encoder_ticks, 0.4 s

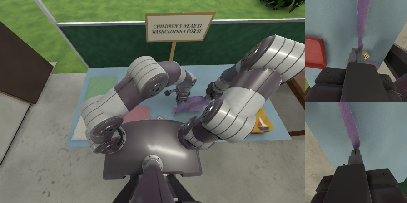R joints 38 4 39 108 0 28 -128, 304 -376 217, 1 0 -100, 100 0 1, 2. L joints -57 24 33 79 -1 41 -32, 299 -182 217, 3 -4 -100, -100 0 -3, 6. Torso joints 747. Base. Camera 0 -3 841, 42 -1 -91, -3 -100 0
2475,2094,2491,3280,2053,2368,592,2,1396,2323,2428,2944,2040,2512,1680,6,747,0,0,2048

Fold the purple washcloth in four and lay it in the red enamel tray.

2424,2201,2492,3184,2050,2354,647,0,1449,2409,2417,2876,2045,2498,1623,0,747,0,0,2048
